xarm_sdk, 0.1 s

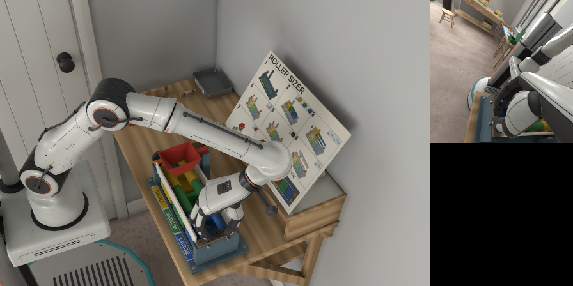R 454 -304 122, -1 -1 -100, -94 35 1, 38, tips 21 37 176, 34 96 178, 9 96 177, -14 58 91, -31 57 82. Base. Camera 135 -995 1232, 29 65 -71, 92 -39 2
arm.set_servo_cartesian([454.1, -304.0, 121.7, 179.5, -1.0, -110.4])
arm.set_gripper_position(234)
arm.move_thumb(21.5, 36.8, 176.5)
arm.move_index(33.8, 95.8, 178.2)
arm.move_middle(8.9, 95.5, 177.4)
arm.move_ring(-14.1, 58.3, 90.7)
arm.move_little(-30.7, 56.6, 81.8)
base.move(0.0, 0.0, 0.0)

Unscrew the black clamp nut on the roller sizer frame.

arm.set_servo_cartesian([453.8, -305.3, 120.5, 179.6, -0.4, -138.0])
arm.set_gripper_position(150)
arm.move_thumb(21.5, 45.8, 176.4)
arm.move_index(33.8, 86.7, 178.2)
arm.move_middle(8.9, 87.5, 177.4)
arm.move_ring(-14.1, 57.3, 93.6)
arm.move_little(-30.2, 55.8, 84.7)
base.move(0.0, 0.1, 0.0)
